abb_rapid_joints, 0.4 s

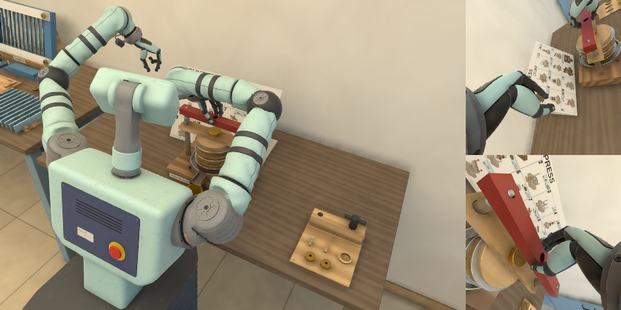R joints 131 32 -83 93 127 -132 125, 512 4 1048, 1 -43 -90, 100 -2 1, 26, tips 12 19 104, 19 57 105, 5 58 105. L joints 100 79 -49 77 144 -104 12, 579 303 1118, -1 0 -100, -65 76 1, 6, tips 13 -26 104, 13 -53 105, 6 -36 62. Torso joints 154. Base. Camera -395 -504 1720, 71 34 -62, 46 -88 5
T_ROB_R: MoveAbsJ [131.1,31.5,-83.2,93.4,127.1,-132.2,125.3], vmax, fine, tool0;
T_ROB_R: g_MoveTo 25.7;
T_ROB_R: Set_thumb [11.8,19.2,104.3];
T_ROB_R: Set_index [19.1,57.4,105.0];
T_ROB_R: Set_middle [4.9,57.6,105.1];
T_ROB_L: MoveAbsJ [99.7,78.8,-49.0,77.4,143.6,-104.0,12.2], vmax, fine, tool0;
T_ROB_L: g_MoveTo 6.4;
T_ROB_L: Set_thumb [13.2,-25.7,104.3];
T_ROB_L: Set_index [12.7,-53.0,105.3];
T_ROB_L: Set_middle [5.7,-36.4,62.4];
Set_torso [154.2];
Set_base [0.0,0.0,0.0];

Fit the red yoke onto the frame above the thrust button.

T_ROB_R: MoveAbsJ [130.5,31.3,-83.7,94.1,126.2,-131.5,125.9], vmax, fine, tool0;
T_ROB_R: g_MoveTo 10.8;
T_ROB_R: Set_thumb [15.4,55.3,89.2];
T_ROB_R: Set_index [17.4,39.2,98.8];
T_ROB_R: Set_middle [4.9,39.1,96.8];
T_ROB_L: g_MoveTo 6.8;
T_ROB_L: Set_thumb [13.2,-25.6,104.3];
T_ROB_L: Set_index [12.6,-53.0,105.2];
T_ROB_L: Set_middle [5.6,-36.3,62.4];
